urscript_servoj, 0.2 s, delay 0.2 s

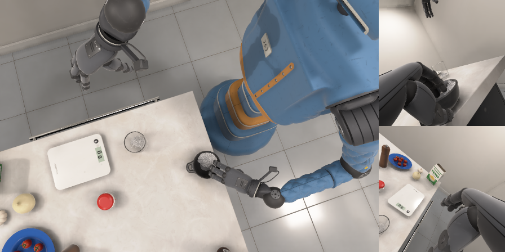R joints 96 14 -64 78 55 -98 54, 595 -58 404, 0 0 -100, 100 0 0, 96, tips 17 -13 122, 29 106 124, 6 107 125, -18 107 121. L joints -26 26 14 116 94 -47 -60, 351 263 41, 34 -49 -80, -70 44 -56, 33, tips 17 -22 124, 26 -72 125, 6 -71 124, -15 -73 121. Torso joints 479. Camera 472 219 1007, -6 -15 -99, -95 32 1
servoj([1.6818, 0.2433, -1.1122, 1.3643, 0.9663, -1.7177, 0.9459]) # right
rq_move(0) # right
set_thumb([0.017, -0.013, 0.122]) # right
set_index([0.029, 0.106, 0.124]) # right
set_middle([0.006, 0.107, 0.125]) # right
set_ring([-0.018, 0.107, 0.121]) # right
servoj([-0.4543, 0.4487, 0.2465, 2.0167, 1.6337, -0.8248, -1.0484]) # left
rq_move(166) # left
set_thumb([0.017, -0.022, 0.124]) # left
set_index([0.026, -0.072, 0.125]) # left
set_middle([0.006, -0.071, 0.124]) # left
set_ring([-0.015, -0.073, 0.121]) # left
set_torso([0.479])

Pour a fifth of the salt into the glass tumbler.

servoj([-0.4890, 0.5223, 0.3109, 2.1678, 1.5871, -0.8259, -0.8456]) # left
set_thumb([0.017, -0.021, 0.123]) # left
set_ring([-0.015, -0.072, 0.121]) # left
